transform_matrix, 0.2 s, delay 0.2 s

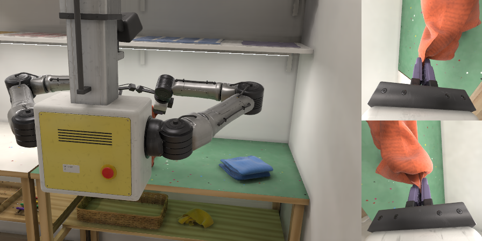R 494 -89 1045, 63 27 -73, 76 -1 65, 4. L 493 82 1049, 62 -25 -74, -77 -3 -63, 4. Base. Camera -984 -388 1456, 95 13 -29, 14 -99 3
right matrix: -0.166 0.761 0.627 0.494 0.964 -0.009 0.266 -0.089 0.208 0.649 -0.732 1.045; gripper: 0.004
left matrix: -0.142 -0.774 0.618 0.493 -0.967 -0.025 -0.253 0.082 0.212 -0.633 -0.745 1.049; gripper: 0.004
base: 0.000 0.000 0.000

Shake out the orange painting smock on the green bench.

right matrix: -0.164 0.766 0.621 0.491 0.966 -0.003 0.259 -0.088 0.200 0.642 -0.740 1.049; gripper: 0.006
left matrix: -0.170 -0.764 0.622 0.492 -0.966 0.003 -0.260 0.084 0.197 -0.645 -0.738 1.049; gripper: 0.000
